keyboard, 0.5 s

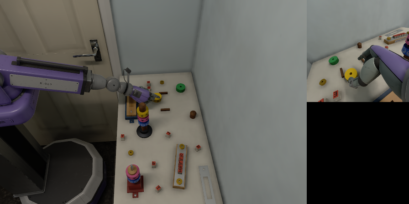R -20 903 805, 48 67 56, 76 0 -65, 40, tips 15 7 122, 15 88 122, 6 36 87, -8 31 78, -18 32 70. Base. Camera 982, -1 77 64, 100 2 0

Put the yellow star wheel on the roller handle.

> f2
